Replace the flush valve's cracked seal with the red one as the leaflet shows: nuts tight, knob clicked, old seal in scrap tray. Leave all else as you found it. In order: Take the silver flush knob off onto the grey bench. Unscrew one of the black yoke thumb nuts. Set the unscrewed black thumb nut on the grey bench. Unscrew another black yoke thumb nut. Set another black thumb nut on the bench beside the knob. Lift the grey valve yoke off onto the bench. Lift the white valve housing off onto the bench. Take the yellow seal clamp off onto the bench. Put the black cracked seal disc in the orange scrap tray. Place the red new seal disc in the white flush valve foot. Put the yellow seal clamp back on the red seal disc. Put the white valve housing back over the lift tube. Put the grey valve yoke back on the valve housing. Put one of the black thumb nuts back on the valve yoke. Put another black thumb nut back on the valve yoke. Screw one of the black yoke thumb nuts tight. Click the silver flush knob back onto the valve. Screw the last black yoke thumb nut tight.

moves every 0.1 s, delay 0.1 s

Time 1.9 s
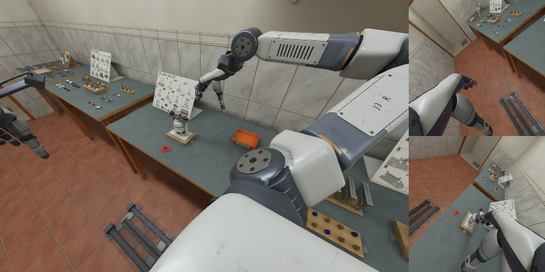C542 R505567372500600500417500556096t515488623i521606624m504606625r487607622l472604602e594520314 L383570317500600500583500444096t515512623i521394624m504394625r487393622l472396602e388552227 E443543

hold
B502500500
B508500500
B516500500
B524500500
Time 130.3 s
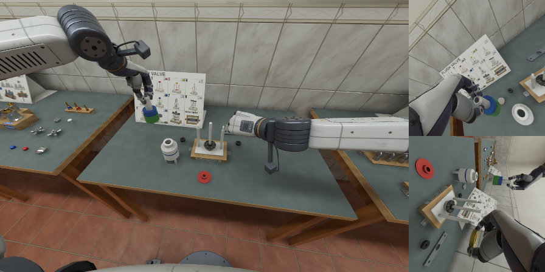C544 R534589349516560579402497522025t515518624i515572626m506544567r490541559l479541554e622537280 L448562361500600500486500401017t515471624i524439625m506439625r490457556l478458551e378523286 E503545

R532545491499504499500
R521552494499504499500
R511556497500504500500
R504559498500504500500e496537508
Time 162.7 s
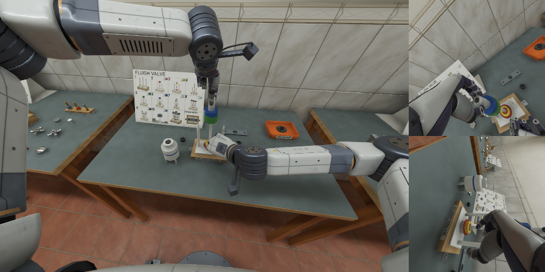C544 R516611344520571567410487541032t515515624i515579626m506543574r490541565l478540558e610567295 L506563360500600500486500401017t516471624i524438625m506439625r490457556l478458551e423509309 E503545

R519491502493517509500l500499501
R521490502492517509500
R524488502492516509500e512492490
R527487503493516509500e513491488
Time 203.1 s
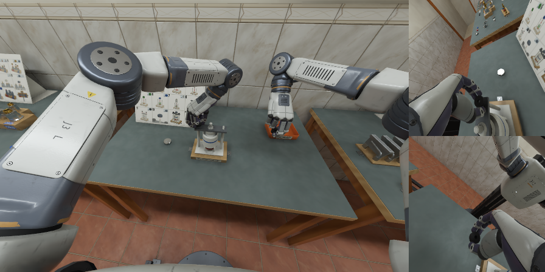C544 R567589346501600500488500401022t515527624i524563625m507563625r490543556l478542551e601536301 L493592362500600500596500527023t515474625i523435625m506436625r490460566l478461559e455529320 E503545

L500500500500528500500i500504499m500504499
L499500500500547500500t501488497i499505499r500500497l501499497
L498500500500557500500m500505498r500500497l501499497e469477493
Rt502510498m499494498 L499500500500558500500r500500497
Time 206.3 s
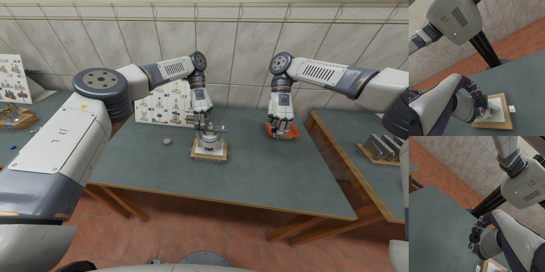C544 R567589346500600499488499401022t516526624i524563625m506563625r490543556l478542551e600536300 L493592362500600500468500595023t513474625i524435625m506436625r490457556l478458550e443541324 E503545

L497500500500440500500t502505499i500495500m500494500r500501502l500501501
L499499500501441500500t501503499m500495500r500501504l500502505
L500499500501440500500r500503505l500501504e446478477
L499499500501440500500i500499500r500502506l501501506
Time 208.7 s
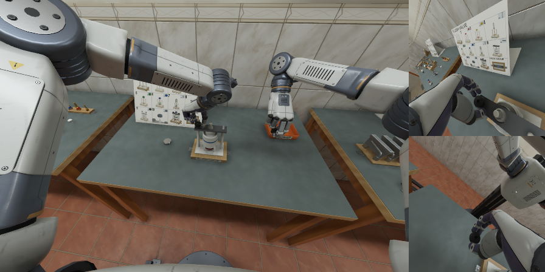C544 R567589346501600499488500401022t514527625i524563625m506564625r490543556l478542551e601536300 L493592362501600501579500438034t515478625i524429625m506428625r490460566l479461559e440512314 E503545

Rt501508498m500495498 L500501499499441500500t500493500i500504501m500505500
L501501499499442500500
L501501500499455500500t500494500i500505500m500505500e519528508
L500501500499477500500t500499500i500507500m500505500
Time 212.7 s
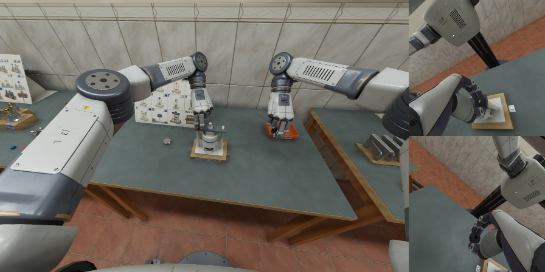C544 R567589346500600499488499401022t515527624i524563625m507564625r490543556l478542551e600536300 L493592362500600500472500596023t514474625i524436625m507436625r490457556l478458551e443541324 E503545

L497500500500440500500t502505499i500493500m500493500r500501502l500501501
L499499500500441500500i500495500r500503503l500502505
L500499500501440500500t501502500r500501505l500501504
L500500500501441500500r500501503l501502504e454474475
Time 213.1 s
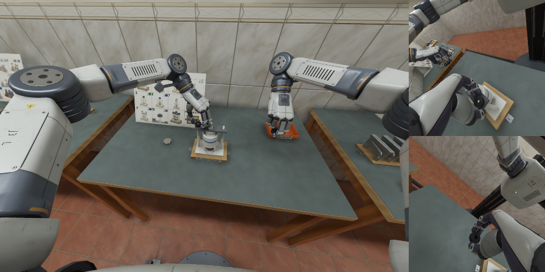C544 R567589346501600499488500401022t515527624i524563625m507564625r490543556l478542551e601536300 L493592362499600499410500544035t515479624i524429625m507429625r490459558l478460554e419538320 E503545

L499500500501443499500t500499500r500500502l501501504
L499499500501448499500r500499504l501501504e486455476
L500500500501454499500r500500504l500499503
L500500500501463500500r500500502l500500502e519447481
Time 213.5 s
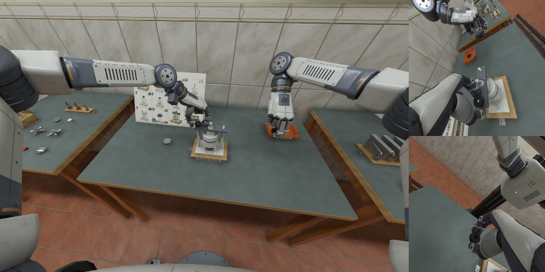C544 R567589346501600499488499401022t515527624i524563625m507564625r490543556l478542551e601536300 L493592362500600499405499468034t515478624i524429625m507429625r490459563l479461558e406525311 E503545

L500500499501472500500r500501502l500500501
L500500500501477500500
L499500500500478500500
L499499500500478500500e534470487
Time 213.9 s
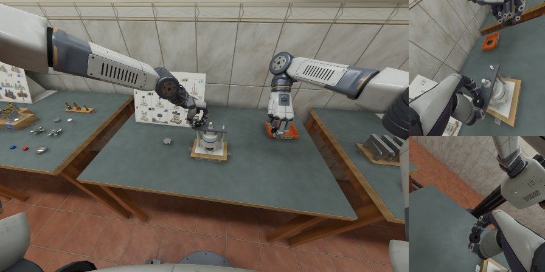C544 R567589346501600499488500401022t515527624i524563625m507564625r490543556l478542551e601536300 L493592362500600500425500433034t515478624i524429625m507429625r490460566l478461560e416505304 E503545

L500499500500476501500e525481491
L500500500500474500500e520488495
L500500501500473500500e521490496
L500500501500473500500e518494498
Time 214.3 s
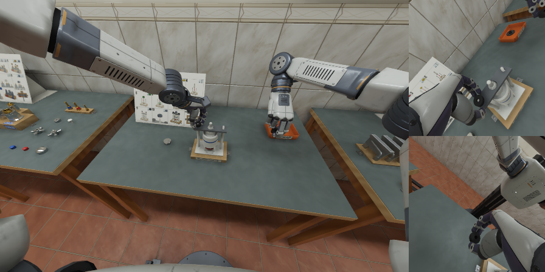C544 R567589346501600499488500401022t515527624i524563625m507564625r490543556l478542551e601536300 L492592362500600500453500412034t515478624i524429625m507429625r490460566l479461560e427496300 E503545

L501500500500469500500e513501503
L501501500500457500500e511511513
L501500501500447500500e512522522
L500500501501443500500e515532529
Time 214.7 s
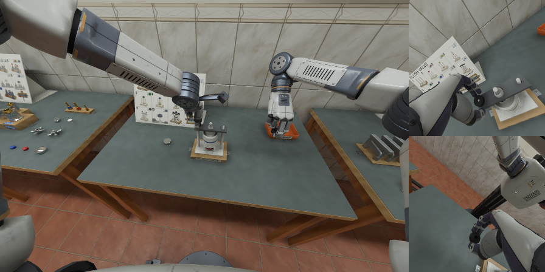C544 R567589346501600500488500401022t515527624i524563625m507564625r490543556l478542551e601536301 L493592362500600500503500400034t515478624i524429625m507429625r490460566l479461560e433497301 E503545

L501501500500441500500e518541532
L501501500500441500500e520548533
L500502499499441500500e526544527
L499502499499442500500
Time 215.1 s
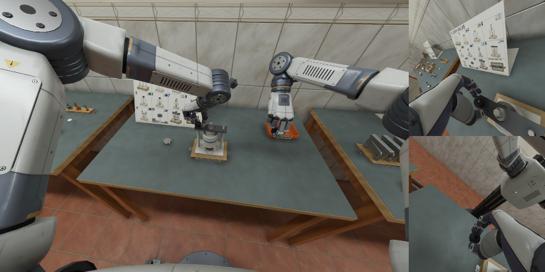C544 R567589346501600499488500401022t515527624i524563625m507564625r490543556l478542551e601536300 L493592362501600501576500435034t515478624i524429625m507429625r490460566l479461560e439512313 E503545

L500501499499441500500t500495500i500505500m500504500
L501500499499441500500
L501501499499450500500i500505500m500505500e521530509
L500501500499472500500t500496500i500505500m500505500
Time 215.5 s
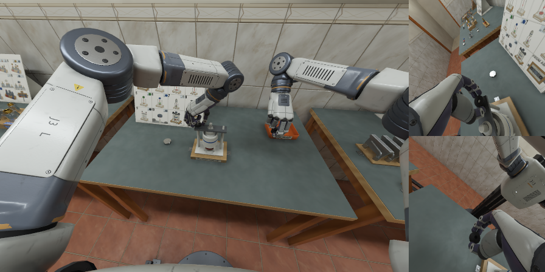C544 R567589346501600500488500401022t515527624i524563625m507564625r490543556l478542551e601536301 L493592362500600501599500513026t515474624i524433625m507433625r490460566l479461560e452524319 E503545

L499501500t500496500i500505500
Lt500501500i500501500m499500500
L500500499500500500500t501495499i499501499m500501499l500500499
Lt501490498i499503499m500503499r500500497l501500498
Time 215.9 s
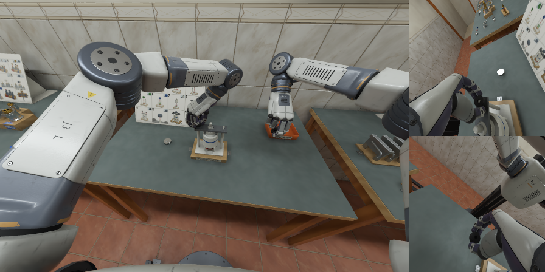C544 R567589346501600500488500401022t515527624i524563625m507564625r490543556l478542551e601536301 L493592362500600500596500527024t515474625i524435626m506435625r490460566l479461560e455529320 E503545

L500500500500502500500t501487497i499505499m500505499l501500497
L500500500500519500500t501489497i499505499m500504499r500500497e496485495
L499500500500541500500t501488497i499507498m500505498r500500497l501500497
L499500500500554500500t500490497i499506498r500500497
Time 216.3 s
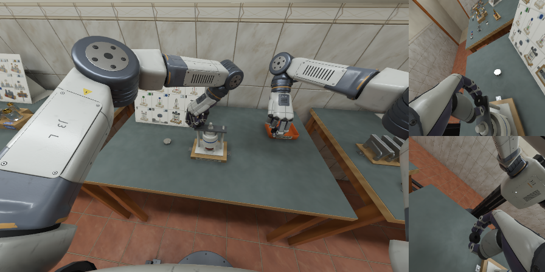C544 R567589346501600499488499401022t515527624i524563625m507564625r490543556l478542551e601536300 L493592362500600500599500510021t515472624i524435626m506436625r490460562l479461557e454527319 E503545

L499500501500558500500t500492498m500504499r500500497l501499498
L500500501500558500500t500490498r500500497l500500498
L500500500500558500500t501488498m500504499l500500498e455486491
L500500500500558499500t501488497i499506499m500505498r499499498l500500498
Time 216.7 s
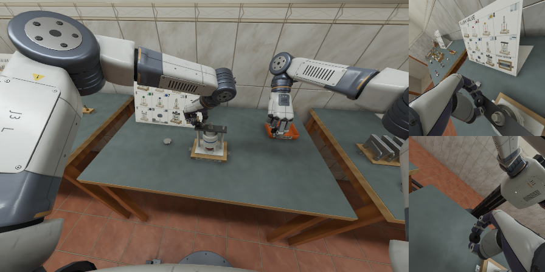C544 R567589346501600499488500401022t515527624i524563625m507564625r490543556l478542551e601536300 L493592362499600500575500434021t515472624i524436625m506436625r491460559l479461554e441519317 E503545

L500500500500558499500t501488497e448499490
L500500500500558500500r500499499l500499499
L501500500500558500500r500499499e449512489
L501500500500554500500t500490497l500499499
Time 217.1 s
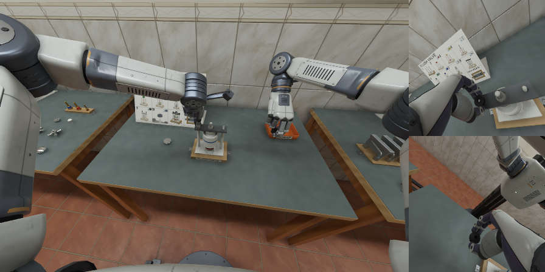C544 R567589346501600499488500401022t515527624i524563625m507564625r490543556l478542551e601536300 L493592362499600500502500400021t515472624i524435626m506436625r490459557l479460552e420518313 E503545

L501500499500549499500t501489497r500499499l500499499
L501500499500545499500e473518494
L501500499499542499500r499499499l500499499
L501500499499539500500l500499500e486520500
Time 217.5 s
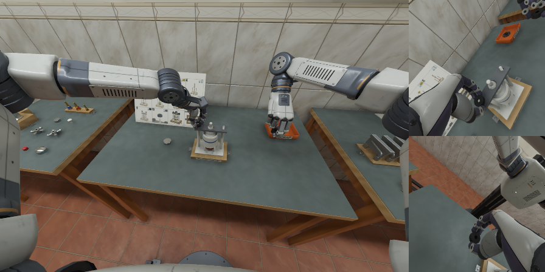C544 R567589346501600499488499401022t515527624i524563625m507564625r490543556l478542551e601536300 L493592362499600500437500422021t514472624i524435626m506436625r490458556l478459551e404525310 E503545

L500500499500538500500t501490498
L500500499500539500500t502489497r500499500e498529508
L500500499499540500500
L500500499499544500500e514527514
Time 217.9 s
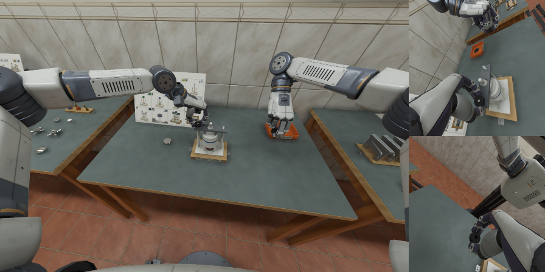C544 R567589346501600499488500401022t515527624i524563625m507564625r490543556l478542551e601536300 L493592362499600500406500466021t514472624i524435626m506436625r490457556l478458551e401535311 E503545

L500500499500550500500
L500500499500554500500
L500500499500556500500e546516520
L500500499500558500500
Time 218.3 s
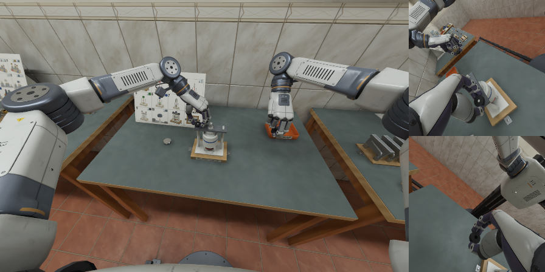C544 R567589346501600499488499401022t515527624i524563625m507564625r490543556l478542551e601536300 L493592362500600500407500537021t515472624i524436626m506436625r490457556l478458551e410546318 E503545

L500500499500559500500e561501514
L500500499500555501500
L500499499500545501500
L499499499500536501500e539495501
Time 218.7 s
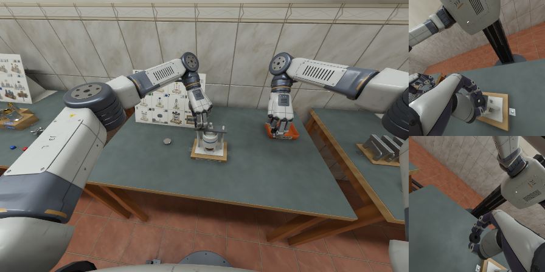C544 R567589346501600499488499401022t515527624i524563625m507564625r490543556l478542551e601536300 L493593362501600500461500592021t515473624i524436626m506437625r490457556l478458551e434548324 E503545

L499500499500531501500e533482497
Lt500492498i500503499m500503499e522476496
L499499500501485502500t500499500i500501500m500501500
L498500500501457501500t500501500i500498500m500498500e457488498
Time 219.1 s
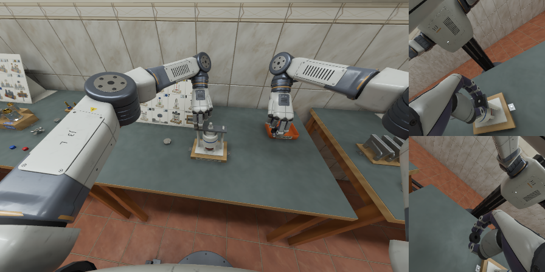C544 R567589346501600499488499401022t515527624i524563625m507564625r490543556l478542551e601536300 L493592362500600499491501600022t516473624i524436626m507437625r490457556l478458551e447543324 E503545

L497500500500445500500t500503500i500496500m500495500
L497500500500443500500t501505500i500492500m500492500r500501501l500501501e435495490
L499499500500442500500m500492500r500500503l500500503
L500499500501442500500t500501500i500497500m500496501r500501504l500501504
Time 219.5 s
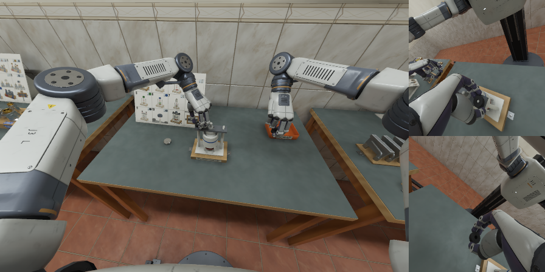C544 R567589346501600499488500401022t515527624i524563625m507564625r490543556l478542551e601536300 L493593362499600500425500566032t515478625i524430626m507431625r490457557l478459552e427540322 E503545

L500499500501442500500r500501503l501502506e452477477
L500499499501443499500r500503504
L500499500501448499500r500502504l500500502e480460477
L500500500501452499500r500502503l500500502
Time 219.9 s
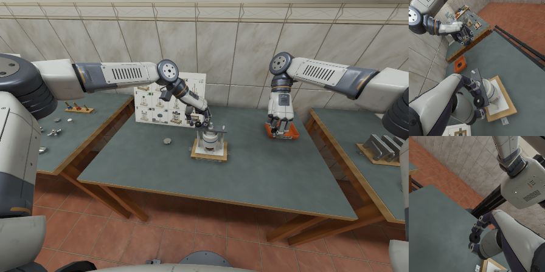C544 R567589346501600499488500401022t515527624i524563625m507564625r490543556l478542551e601536301 L493592362499600499400499492034t515478625i524429626m507429626r490460562l478461558e408531314 E503545

L501500500501459499500r500500502e514445479
L501500499501465499500r500500502
L500499500501468500500
L499499500500470500500r500499501e546452481
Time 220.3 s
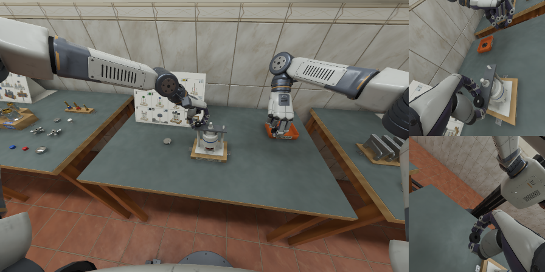C544 R567589346501600499488499401022t515527624i524563625m507564625r490543556l478542551e601536300 L493592362500600500421500439034t515478625i524429626m507429626r490460565l478460559e412510306 E503545

L499499500500473501500e535470487
L499500500500476500500e522485493
L499501501500477500500e518491495
L500501500500477500500e518492496
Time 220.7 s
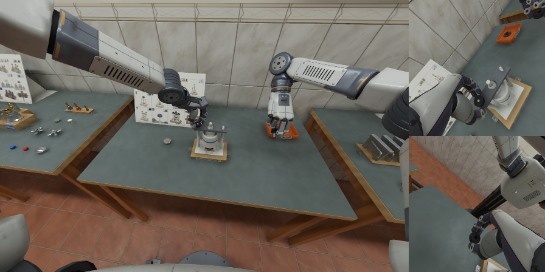C544 R567589346501600499488500401022t515527624i524563625m507564625r490543556l478542551e601536301 L492593362500600500448500415034t515478625i524429626m507429626r490460566l478460559e426497300 E503545

L501499500500473500500e516496500
L502499500500461500500e512506508
L501501500500449500500e511518519
L500501501501444500500e513528526
